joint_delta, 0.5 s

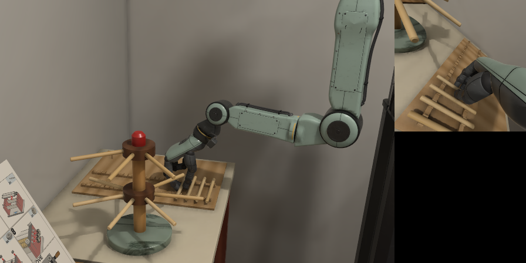R joints 14 -8 101 9 -61 -16, 497 -59 29, -7 0 -100, 100 0 -7, 4, tips 20 44 148, 30 68 150, 8 68 149, -13 48 74. Torso joints 783. Camera 246 1213 712, 15 -92 -36, -98 -17 3

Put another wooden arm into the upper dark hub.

R500499546497455508496t502519494i498491496m499491496r500502494
